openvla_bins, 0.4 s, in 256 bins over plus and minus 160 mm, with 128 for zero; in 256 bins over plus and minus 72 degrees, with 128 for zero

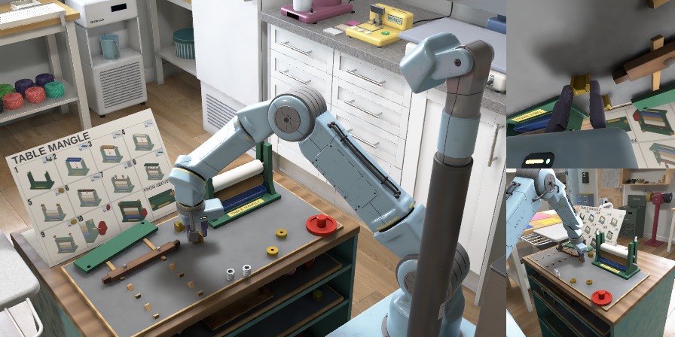R -153 165 1575, -4 78 63, -93 20 -30, 26. Base. Camera 1005, -2 -85 -52

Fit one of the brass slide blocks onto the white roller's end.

129 117 122 128 128 128 0 128 128 128
